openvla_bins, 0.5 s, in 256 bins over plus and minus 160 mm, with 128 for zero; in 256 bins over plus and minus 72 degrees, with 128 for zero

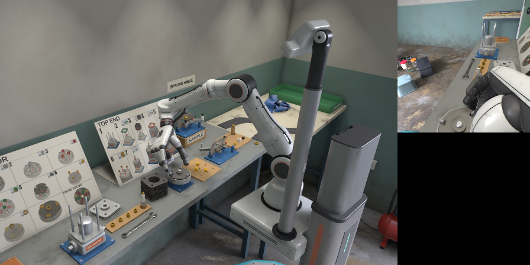R -92 151 1499, 47 88 4, -58 34 -74, 56, tips 21 13 177, 21 120 178, 9 62 105, -14 57 93, -31 55 84. Base. Camera 875, 5 -90 -43

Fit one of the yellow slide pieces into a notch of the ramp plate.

129 123 128 128 130 129 102 128 128 128 128 128 128 128 128 128 128 128 128 128 128 128 128 128 128
